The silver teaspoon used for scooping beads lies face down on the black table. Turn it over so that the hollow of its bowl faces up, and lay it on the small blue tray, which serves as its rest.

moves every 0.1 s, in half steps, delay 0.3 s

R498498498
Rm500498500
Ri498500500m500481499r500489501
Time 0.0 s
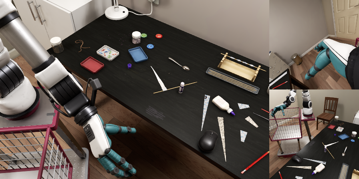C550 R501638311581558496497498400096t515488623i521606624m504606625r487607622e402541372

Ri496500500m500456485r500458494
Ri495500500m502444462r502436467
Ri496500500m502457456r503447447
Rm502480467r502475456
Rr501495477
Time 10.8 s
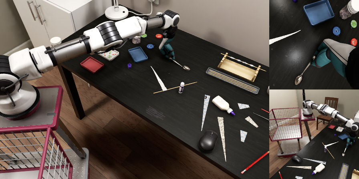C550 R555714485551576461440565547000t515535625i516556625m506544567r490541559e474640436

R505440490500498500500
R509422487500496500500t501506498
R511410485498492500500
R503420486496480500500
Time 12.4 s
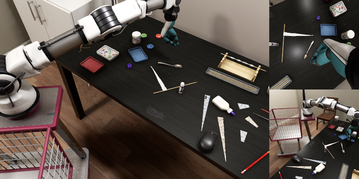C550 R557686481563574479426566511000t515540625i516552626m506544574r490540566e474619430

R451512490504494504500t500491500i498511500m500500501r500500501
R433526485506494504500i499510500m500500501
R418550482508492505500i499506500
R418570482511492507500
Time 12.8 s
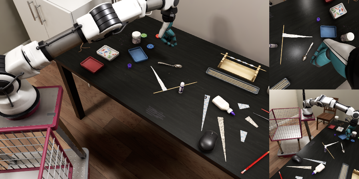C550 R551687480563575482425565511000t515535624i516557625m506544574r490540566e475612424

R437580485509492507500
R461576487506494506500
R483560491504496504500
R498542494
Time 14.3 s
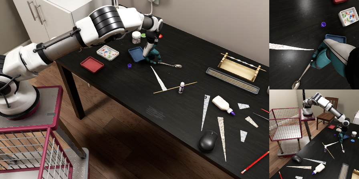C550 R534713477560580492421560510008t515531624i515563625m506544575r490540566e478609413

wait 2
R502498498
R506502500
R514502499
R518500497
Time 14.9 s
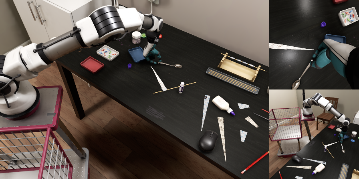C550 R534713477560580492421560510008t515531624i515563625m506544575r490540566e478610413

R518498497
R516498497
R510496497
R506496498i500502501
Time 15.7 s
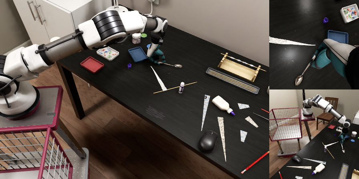C550 R540714476560580492421560510007t515531624i516562625m506544575r490540566e479614414

Rt500504500i501495500
Rt500499500i500498500
R498496498t500504499i501495498m500500499r500500499
Rt501506498i501494498m500500497r500500497
Rt501507498
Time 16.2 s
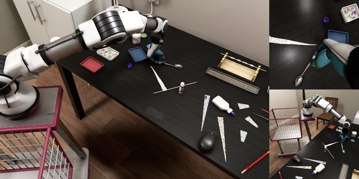C550 R540714476560580492421560510004t515533624i516558626m506544574r490540566e479614414

Rm500500497r500500497
Rm500500497r500500497
Rm500500497
Rt500505499m500500497r500500497
hold
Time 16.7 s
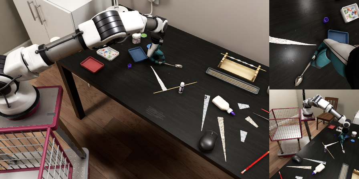C550 R540714476560580492421560510001t515534624i516557625m507544571r490540562e479614414

R500490498m500500497r500501498
R502480498
R506460498
R510442495500498500500
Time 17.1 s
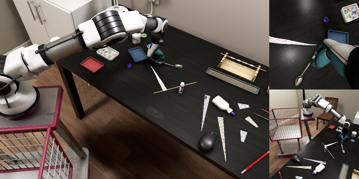C550 R540714476560580492421560510002t515534624i516557625m507544568r490540560e479614414

R514422495
R516412495500496502500t501504499
R512408495500484504500
R504420494500472506500t501502500
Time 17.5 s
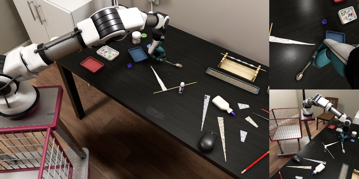C550 R542705476560580493421560509000t515537623i517554624m507544566r490541559e478609412

R500436496500466506500i500498500
R498454494500464506500
R496466494499462508500t500503499
R493470492497462508500t500503499i500497499
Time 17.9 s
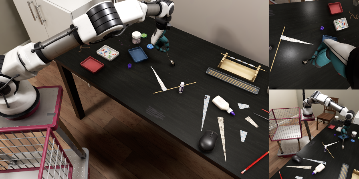C550 R544688476558582502418558498000t516538623i517554624m507544566r490541559e476603410

R494476494497462508500
R491478493497462508500
R489480493497462508500
R489482493495464508500
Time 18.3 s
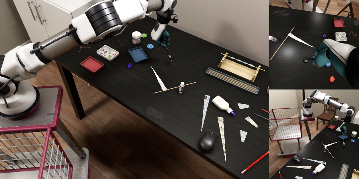C550 R543681475549585518420552471000t516539623i516554625m507544566r490541559e476603408

R488482495495464508500
R486484495495464508500
R483486493493464509500
R482488495491464509500
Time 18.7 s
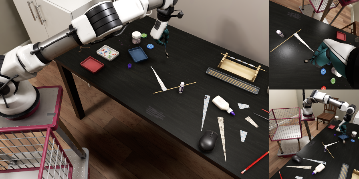C550 R540678475538589526427546450000t516539623i516554625m507544566r490541559e476603409

R482488497490464507500
R480488495490464507500
R478490496488466507500
R476492498486466507500
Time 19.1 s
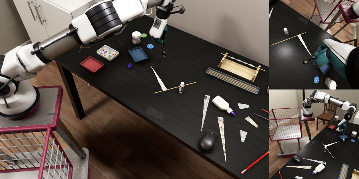C550 R537676474525592530441539429000t516539623i516554625m507544566r490541559e476603410

R474492500486464505500
R474492502486466505500
R472492502484466505500
R472496504484466503500
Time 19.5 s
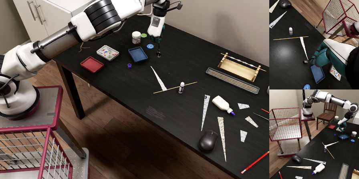C550 R531675474511596525463528411000t516539623i516554625m507544566r490541559e474601413

R468496506484466503500
R468496506482466503500
R469496508480466501500
R467496512480466499500
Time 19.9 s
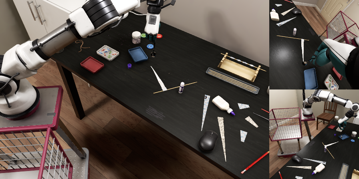C550 R526674475503598517483517403000t516539623i516554625m507544566r490541559e472600417

R467498514480468497500
R467500516480468497500
R467500520480468495500e475490540
R468500522477468494500e469488544
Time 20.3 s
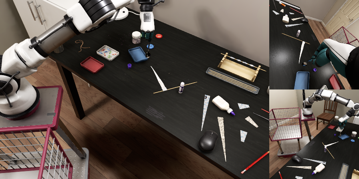C550 R518675477500600501511501401000t516539623i516554625m507544566r490541559e469597423

R470500524477470492500e471494544
R470504524477472492500e467494548
R472504526477472490500e460492553
R474504528477472488500
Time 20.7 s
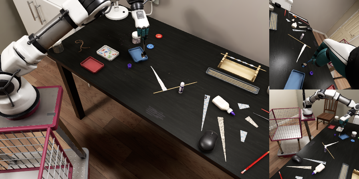C550 R512675482506599485534484407000t516539623i516554625m507544566r490541559e463595431

R476506530477472486500t501503499
R478508530479474484500e466510551
R478510532477474484500e456508557
R482512529477476482500e460516555
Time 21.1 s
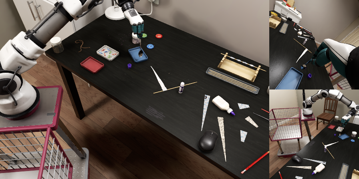C550 R508677487516595472548468419000t516539623i516554625m507544566r490541559e456595442

R486514529478478480500e460522553
R490514525481480481500e460522551
R493510521485484485500e469520540
R499506514491490489500
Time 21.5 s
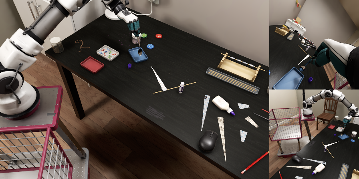C550 R504680494536584460557446438000t516539623i516554625m507544566r490541559e447597454

R501500508
hold
hold
hold
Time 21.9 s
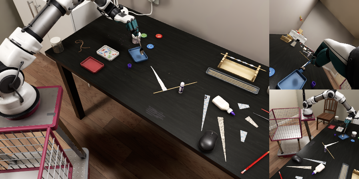C550 R504682498546578457557437447000t516539623i516554625m507544566r490541559e442601460

hold
hold
R500498496
hold
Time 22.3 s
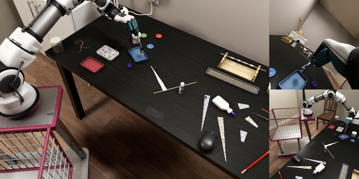C550 R504682498546578457557437447000t516539623i516554625m507544566r490541559e442601460

hold
hold
R500502496
R500512496
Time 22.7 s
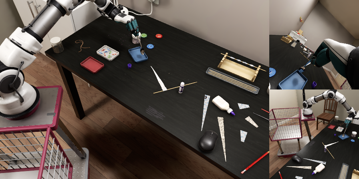C550 R505682498546578457557437447000t516539623i516554625m507544566r490541559e442601460

R498528496
R492538501500498500500
R481540511
R468536524t500502500
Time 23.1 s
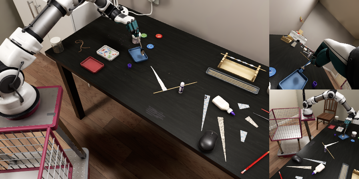C550 R505686497546578457557437447000t516539623i516554625m507544566r490541559e443603460

R464536529
R468538526i500497499
R472542522
R473546518t500503499
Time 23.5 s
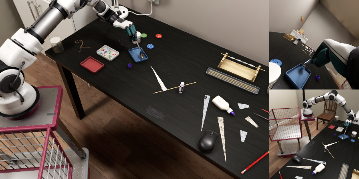C550 R499695502547578458557437448000t516539624i516554625m507544566r490541559e441610466

R477546516
R483544511
R490536507t500505498
R492528505
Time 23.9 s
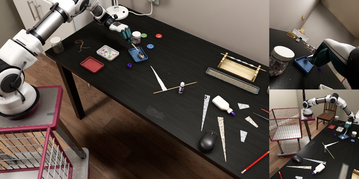C550 R494704506547578457557437448000t516538624i516554625m507544566r490541559e438620471

R496516500
R498508498
Rt501506499
Ri501496499m500500501
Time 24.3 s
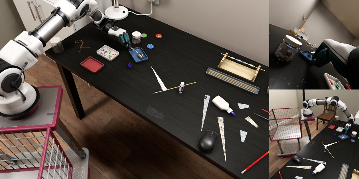C550 R492712508547577457557437448000t515535624i516556625m507544566r490541559e437626473

Rt500503499i500497499r500500501
Ri500498500m500500502
Rt499502501i500499501m500500508r500499507
Rt500501501i500498501
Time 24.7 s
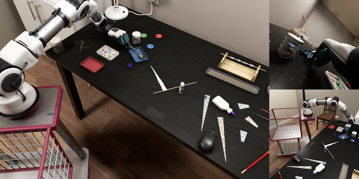C550 R492713508547578458557437448000t515540623i517553625m507544567r490541559e437626473

Rt500502501
hold
R496494500t500500499i500501500
R490492505t500501500
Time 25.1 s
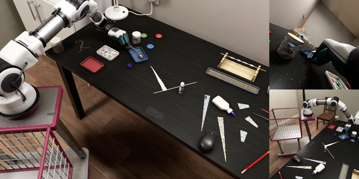C550 R492713508547578458557437448000t515539625i516552626m507544574r490540566e437626473

R479480516t500490500i499512500e475494514
R468462526t500476500i499525499e459482519
R466438527t500476500i499525500e465466513
R475418518e464448505
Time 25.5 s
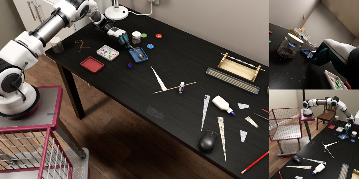C550 R491711510547578458557437448000t515538625i516555626m507544575r490540566e435625474

R487414509e468442500
R490420505
R496442500
R498462498
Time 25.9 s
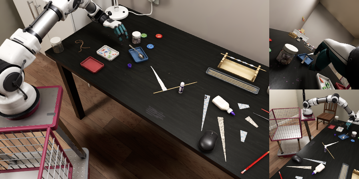C550 R485694515547578458558437448032t515515625i515579626m507544575r490540566e427614475

R498478498
hold
hold
hold
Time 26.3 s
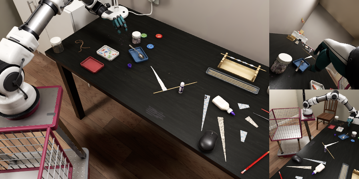C550 R485688515547578458558437448033t515514625i515579626m507544575r490540566e426608474

hold
hold
hold
hold
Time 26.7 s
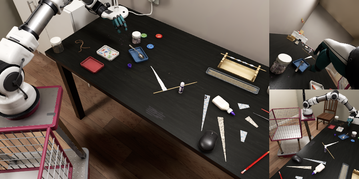C550 R485688515547578458558437448033t515514625i515579626m507544575r490540566e426608474

hold
hold
hold
hold
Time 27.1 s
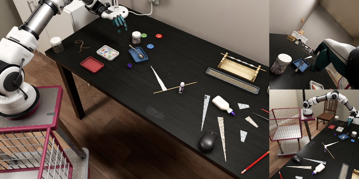C550 R485688515547578458557437448033t515514625i515579626m507544575r490540566e426608474

done
